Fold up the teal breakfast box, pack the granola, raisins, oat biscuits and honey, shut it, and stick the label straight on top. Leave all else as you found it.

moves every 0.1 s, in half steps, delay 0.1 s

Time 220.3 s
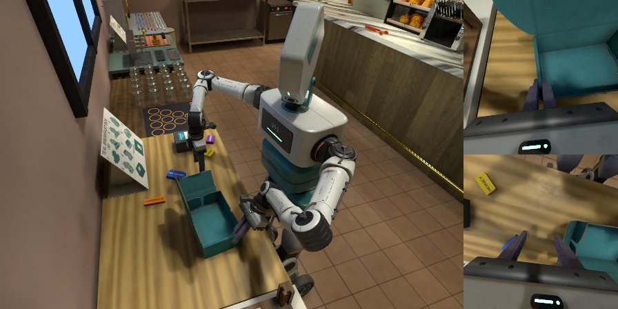C539 R464722493500600500539500408074e471646567 L502740404449583478460500592010e553651353

R516486464
R519482456
R518482454
R520486453
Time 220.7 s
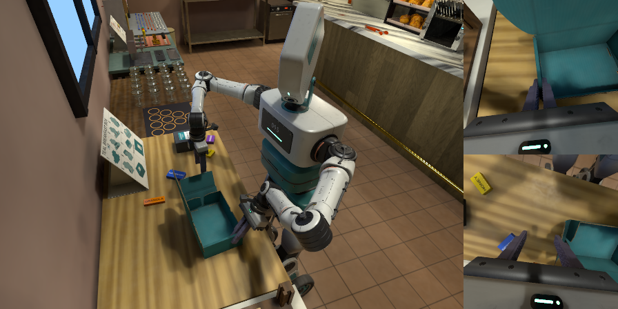C539 R466719486500600500539500408074e468645561 L502740404448583478460500592010e553651353

R521490450e483488449
R523494450e484488448
R523498450e486494447
R521504450e488500446
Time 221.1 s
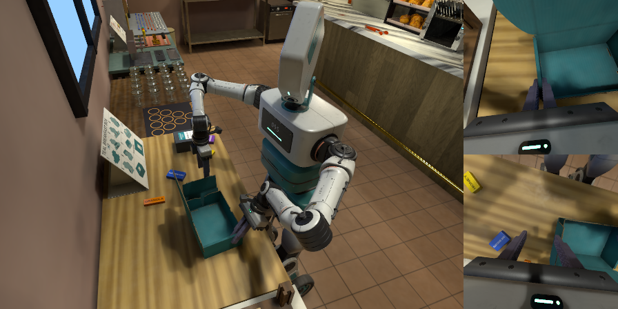C539 R471717475500600500539500408074e465642550 L502740404449583478460500592010e553651353

R521508450e490500450
R521516455
R520524458
R515534462 L498500501
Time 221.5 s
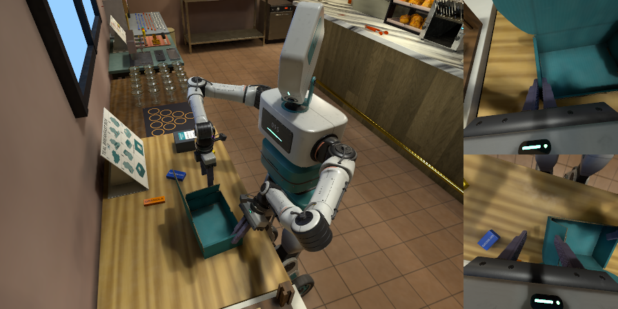C539 R476718465500600500539500408074e462642538 L503740404449583478460500592010e553651353

R513542467 L498500501
R510548478
R507548486499498503500
R502540495495498513500
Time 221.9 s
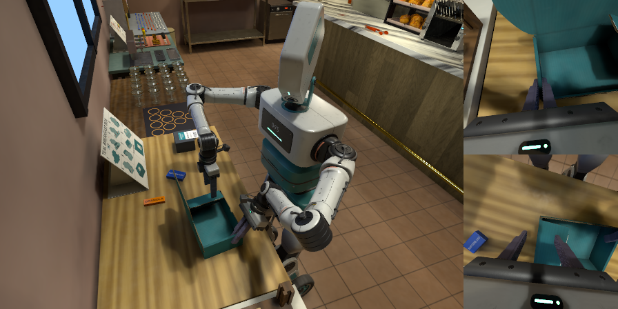C539 R479727458500600500539500408074e461647530 L503740404449583477460500592010e553651353

R500532500490500525494
R499526503487500528500
R499524503488500530487
R500522504489500529500
